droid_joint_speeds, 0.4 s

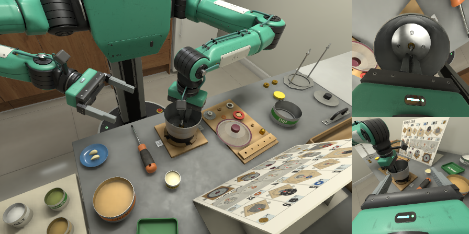R joints 127 72 -136 138 1 -13 -89, 509 -167 182, 63 73 -26, 76 -65 0, 110. L joints 90 23 -88 102 90 -92 -153, 536 25 62, 0 1 -100, -79 -61 0, 8. Torso joints 541. Base. Camera 906 -230 550, -58 35 -74, 46 89 6

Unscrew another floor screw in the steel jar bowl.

[0.00, 0.00, 0.00, 0.00, 0.00, 0.00, 0.00, 0.00, -0.01, 0.00, 0.01, -0.01, 0.00, -0.01, 0.49, 1.00, 0.000, 0.000, 0.000, 0.000]
